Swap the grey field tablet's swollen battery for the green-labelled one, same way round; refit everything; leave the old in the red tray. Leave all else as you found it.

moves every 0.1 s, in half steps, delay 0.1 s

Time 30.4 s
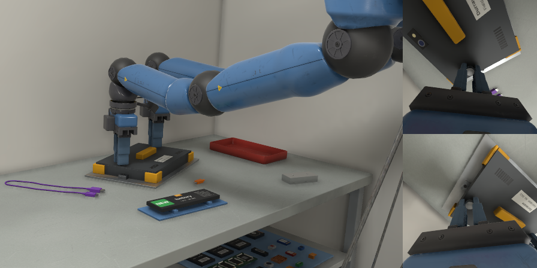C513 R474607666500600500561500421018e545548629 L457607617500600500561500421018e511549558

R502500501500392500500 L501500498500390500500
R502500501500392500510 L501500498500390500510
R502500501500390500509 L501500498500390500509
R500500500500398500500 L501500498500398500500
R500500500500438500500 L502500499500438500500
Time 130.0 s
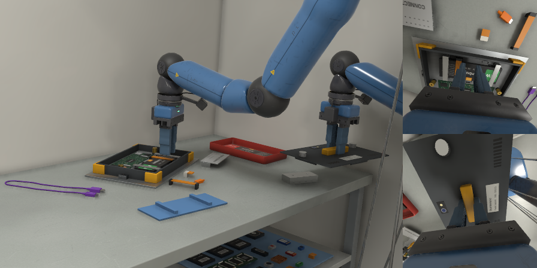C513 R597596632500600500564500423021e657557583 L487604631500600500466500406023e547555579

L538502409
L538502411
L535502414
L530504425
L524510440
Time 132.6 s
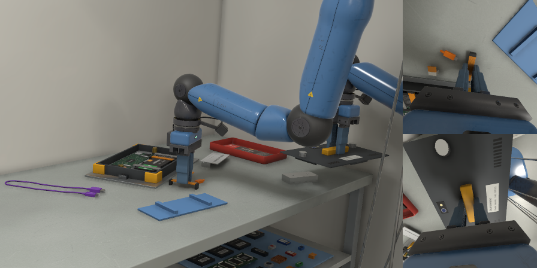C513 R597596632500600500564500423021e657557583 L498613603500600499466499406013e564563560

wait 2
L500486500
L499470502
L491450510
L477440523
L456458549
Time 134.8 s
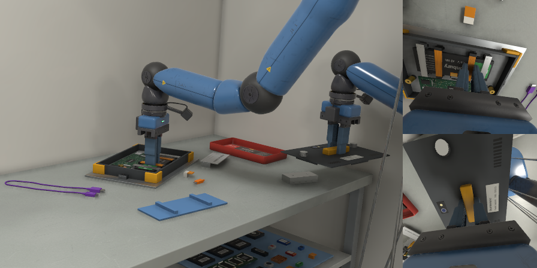C513 R598595632500600500564500423021e657557583 L476610629500600500466499406013e539551581

L500530500
hold
hold
L500524500
L500518500
L500512500
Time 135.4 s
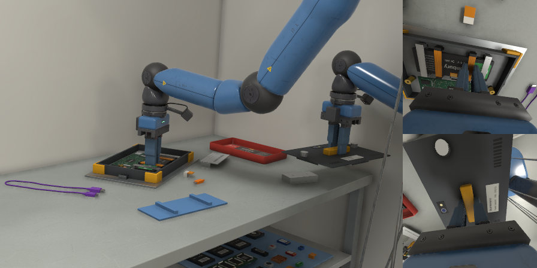C513 R598596632500600500564500423021e657557583 L476610629500600500466499406013e539551581

L500506500
L500504500
L500502500500502500510
L500500500
L500500500501500498500
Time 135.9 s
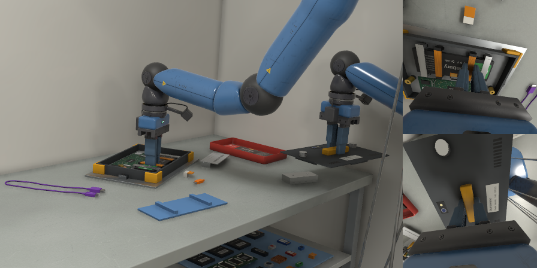C513 R597596632500600500564500423021e657557583 L476610629499600500465499406013e540551581

hold
hold
hold
hold
hold
L500488500
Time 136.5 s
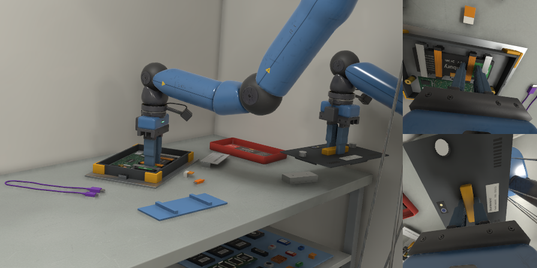C513 R597596632500600500564500423021e657557583 L476610629500600500466500406023e539551581

L504478499500500500505
L524472496
L547474494
L570482491
L585496489
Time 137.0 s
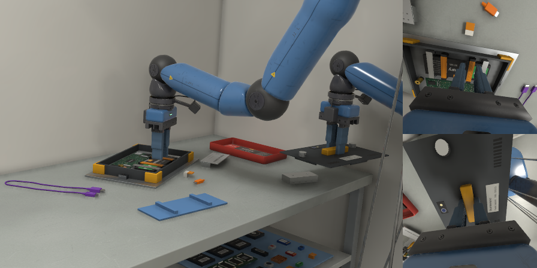C513 R597596632500600500564500423021e657557583 L485604627500600500466500406028e546555577

L577510489
L556518492
L528520495
L509518498
L500510500
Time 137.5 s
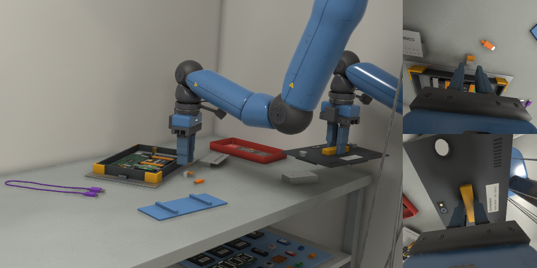C513 R597596632500600500564500423021e657557583 L498608626500600500466500406028e556560572

hold
hold
hold
L500506500
L500514500
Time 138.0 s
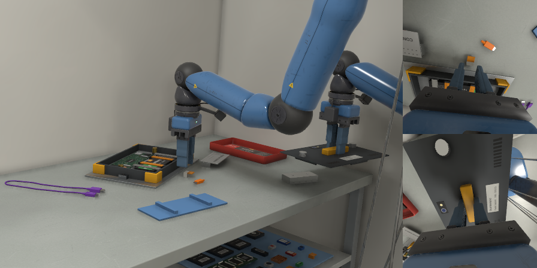C513 R597596632500600500564500423021e657557583 L498608626500600500466500406028e556560572

L502520501
L502524501
L500520500
L501512498
L501506498
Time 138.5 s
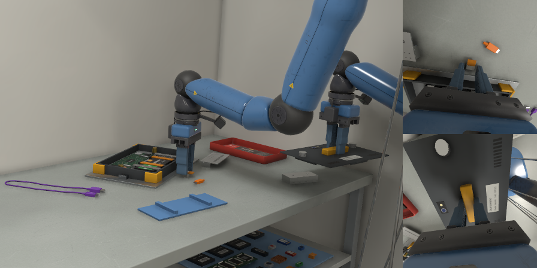C513 R597596632500600500564500423021e657557583 L498614626500600500466500406028e556560572

hold
hold
L500498500500500500472
hold
L500500500
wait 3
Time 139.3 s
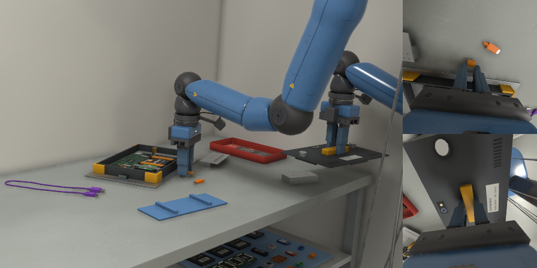C513 R597596632500600500564500423021e657557583 L498615626500600500466500406017e556560572

hold
hold
L500486500
L498470501
L488452505
L474440512
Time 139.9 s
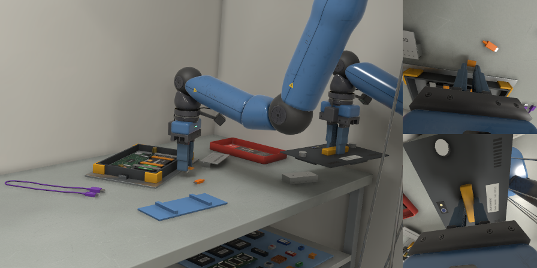C513 R597596632500600500564500423021e657557583 L497609626500600500466500406017e555559573

L443458527
L417484541
L405498548
L407500546
L424512538
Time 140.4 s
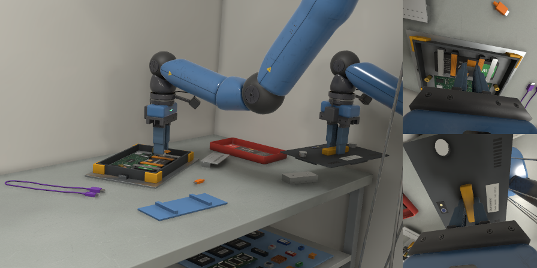C513 R597596632500600500564500423021e657557583 L476603637501600499466500406017e537548586

L448524526
L474530512
L493530502
L500524500
L500516500
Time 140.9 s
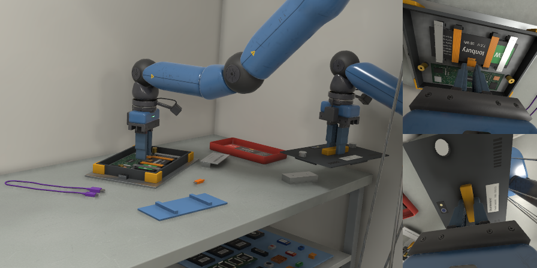C513 R597596632500600500564500423021e657557583 L469610640501600500466500406017e530541591

L500508500
hold
hold
L500512500
L500518500
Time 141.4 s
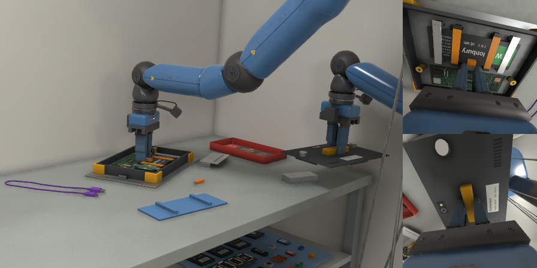C513 R598596632500600500564500423021e657557583 L468611640501600500466500406017e529540591

L500526500
L500532500
hold
L500532500
hold
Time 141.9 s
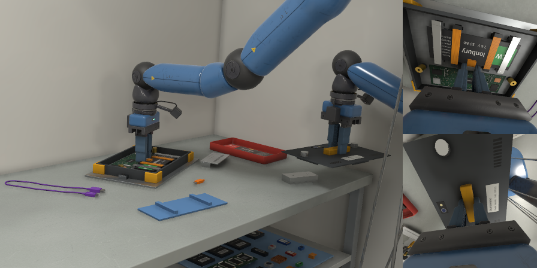C513 R598595632500600500564501423021e657557583 L468611640500600500466500406017e529539592

hold
L500524500
L500518500
L500512500
L500508500
L500504500
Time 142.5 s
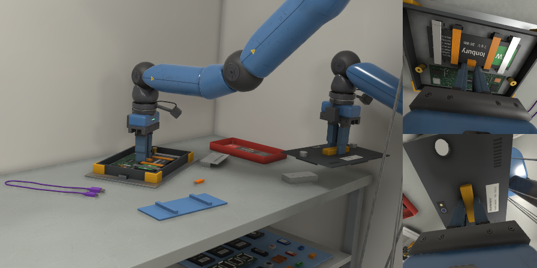C513 R598596632500600500564500423021e657557583 L468611640501600500466500406017e529540591

L500502500499500502511
L500500500
hold
hold
hold
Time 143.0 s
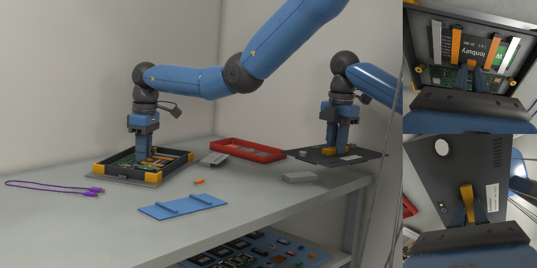C513 R597596632500600500564500423021e657557583 L468611640500600500466500406024e530541591

hold
hold
hold
L500486500
L502474501500500500536
L512468503500492500500
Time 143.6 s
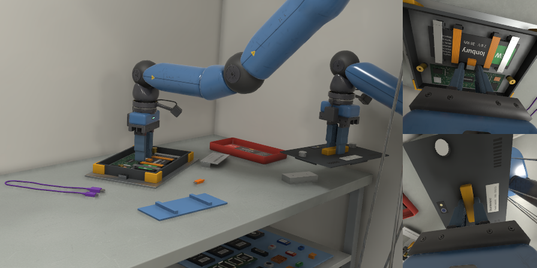C513 R597596632500600500564500423021e657557583 L468609641500600499466499406028e530541591

L523468508500482500500
L531478514500472500500
L537492518500466500500
L541500519500464500500
L539500518500464500500
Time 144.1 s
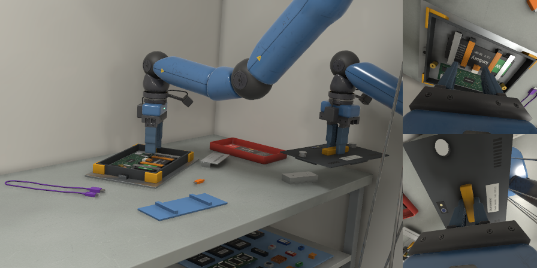C513 R597596632500600500564500423021e657557583 L476604644500600500488499401062e535544590

L541500519501464498500
L541500519501464498500
L541498519500464500500
L541500517500464500500
L541500517500464500500
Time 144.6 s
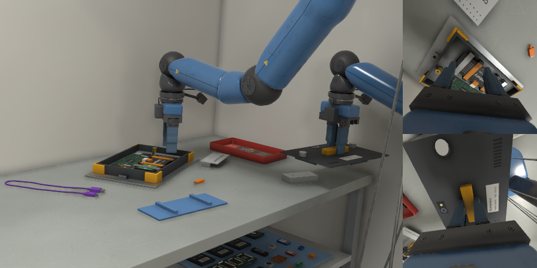C513 R597596632500600500564500423021e657557583 L488604649500600499526499403064e542548591

L539498518500464500500
L539500518500464500500
L541500519500464500500
L541500517500466500500
L541498519500466500500
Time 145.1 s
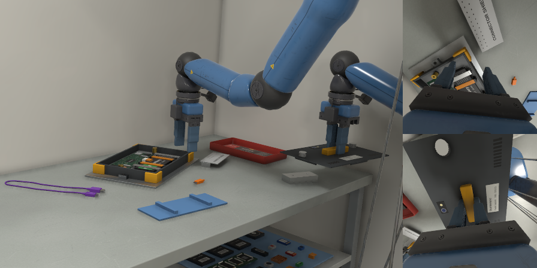C513 R597596632500600500564500423021e657557583 L498604654500600499554499416064e546550591

L541500519500464500500
L541500519502464501500
L539500518502464499500
L539498518501464498500
L541500517500464500500
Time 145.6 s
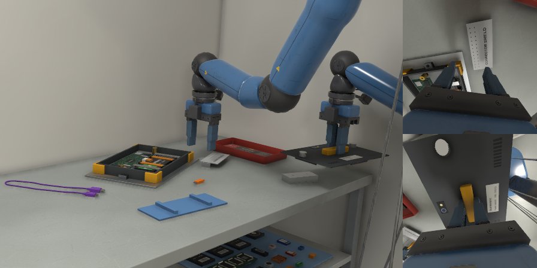C513 R597596632500600500564500423021e657557583 L510604660501600500581500441064e552551592

L539500516500464500500
L535502515500468500500
L529504514500474500500
L518510509500484500500
L507514504
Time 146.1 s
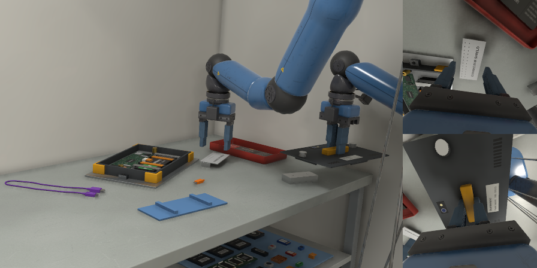C513 R597596632500600500564500423021e657557583 L518606663500600500594500465064e556552593

L502510501
hold
hold
hold
L500506500
L500514500500498500500
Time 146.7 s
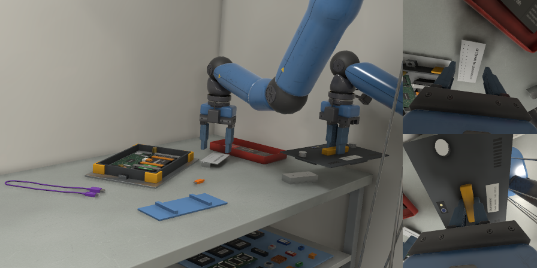C513 R597596632500600500564500423021e657557583 L519608664500600500594500465064e556552593

L500520500
L500524500
L500520500
L500512500
hold
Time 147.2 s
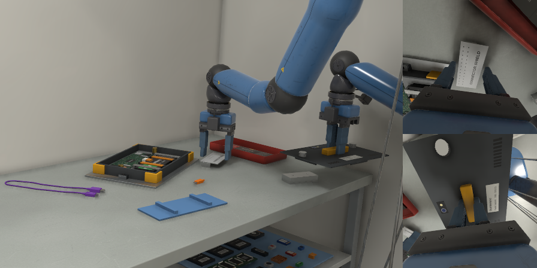C513 R597596632500600500564500423021e657557583 L519613664500600500594500466064e556552593

hold
L500498500500500500460
L500500500500500500460
L500500500500500500460
hold
L501500498500500500460
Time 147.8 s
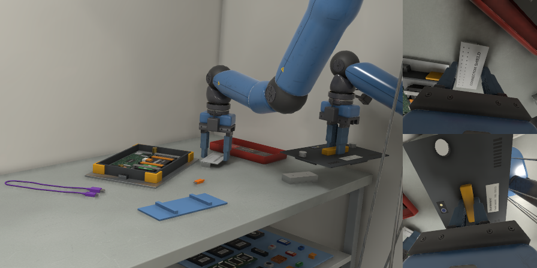C513 R597596632500600500564500423021e657557583 L519613664500600500594500466053e556552593

L501500498500500500490
L501500498500500500490
L501500498500500500490
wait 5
L500486500
L498470499
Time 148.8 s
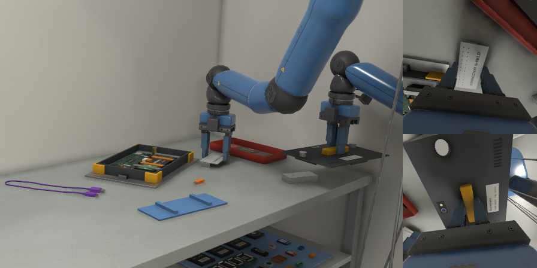C513 R597596632500600500564500423021e657557583 L519612664500600500594500466053e556552593

L487448495
L471436486
L441456474
L414484463
L401498458
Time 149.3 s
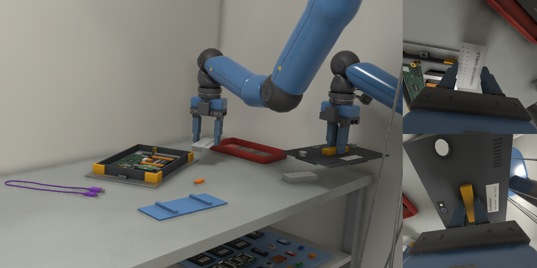C513 R598596632500600500564500423021e657557583 L507601658501600500594499466053e550551592

L398498457
L399500457
L401498458
L401498458
L405500459
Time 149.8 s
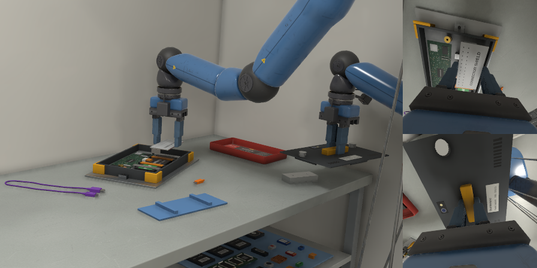C513 R597596632500600500564500423021e657557583 L479601647501600500594499466053e536544592

L420510465
L441522474
L469530486
L491530496
L502524501
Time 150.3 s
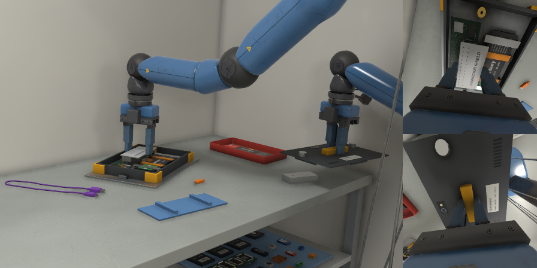C513 R597596632500600500564500423021e657557583 L465607641501600500594499466053e527538592

L502514501
L501508498
hold
hold
hold
L501504498
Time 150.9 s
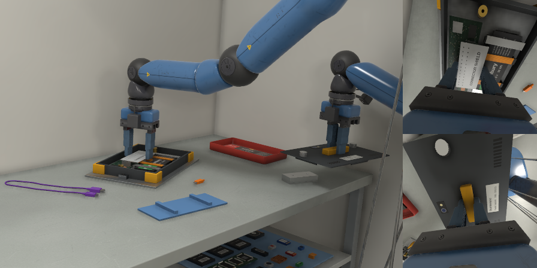C513 R598596632500600500564500423021e657557583 L465609642500600500594500466053e527537593

L501502498500500500510
L501502498500500500508
hold
hold
hold
L502500501
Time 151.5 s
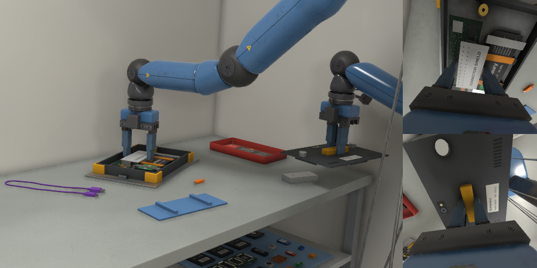C513 R597596632500600500564500423021e657557583 L465610641500600500594500466061e527538592

hold
hold
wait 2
L498492499
L498484501
L496482501
